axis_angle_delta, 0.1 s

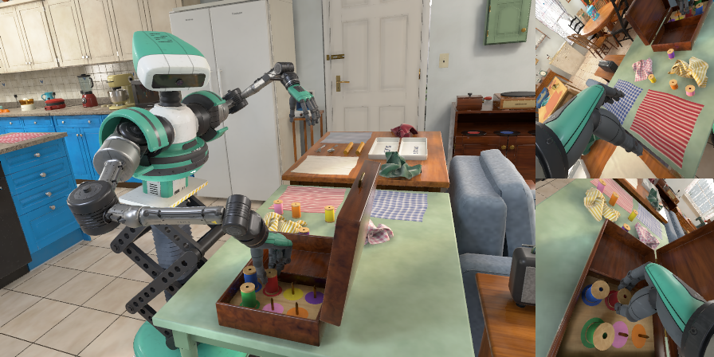R 510 -349 76, 0 0 -100, 25 97 0, 23, tips 15 25 124, 24 62 125, 7 65 125, -10 43 56, -22 42 51. L 399 336 304, 0 0 -100, -82 57 0, 96, tips 15 12 123, 21 -106 124, 4 -106 125, -13 -107 122, -28 -104 102. Base. Camera 815 -1042 564, -37 87 -32, 93 36 -9

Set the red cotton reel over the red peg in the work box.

right position: 0.0 0.0 0.0; gripper: 0.9; thumb: 0.0 0.4 -0.1; index: 0.0 -0.3 0.0; middle: 0.0 -0.2 -0.1; ring: 0.0 0.0 0.0; little: 0.0 0.0 0.0
left position: 0.0 0.0 0.0
base: 0.0 0.0 0.0
